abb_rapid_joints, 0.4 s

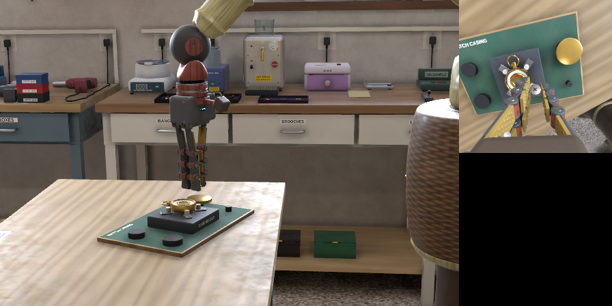R joints -40 37 25 73 0 45 52, 550 432 98, -1 -1 -100, -21 -98 1, 18. Torso joints 303. Camera -165 1702 492, 44 -87 -23, -90 -44 -2
MoveAbsJ [-39.6,37.4,25.3,73.0,0.1,44.8,51.5], vmax, fine, tool0;
g_MoveTo 18.5;
Set_torso [303.2];

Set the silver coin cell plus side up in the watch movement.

MoveAbsJ [-40.8,41.2,23.3,68.2,0.2,47.1,36.3], vmax, fine, tool0;
g_MoveTo 15.0;
